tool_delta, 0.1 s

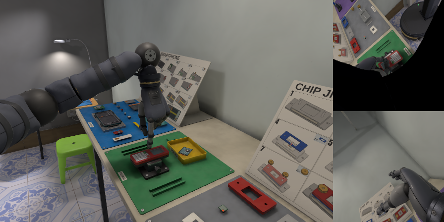R 229 122 -6, 25 -9 96, 87 -41 -27, 96, tips 15 -12 123, 21 106 124, 4 106 125, -13 107 122, -28 104 102. L -64 305 596, -24 89 39, -46 -46 76, 0, tips 33 -78 94, 29 -110 122, 5 -40 64, -10 -38 59, -22 -37 55. Camera 406, 0 38 93, 100 -1 0

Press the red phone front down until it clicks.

R500500500 L500495511500500500500t500500500i500500500m500500500r500500500l500500500
